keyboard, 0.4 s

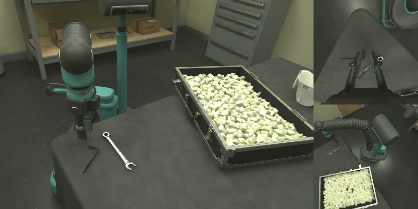R -175 480 526, -1 100 0, 21 0 98, 24. Camera 540, 5 57 82, 100 -8 0

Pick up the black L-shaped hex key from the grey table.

> d5 f5 s3 q1
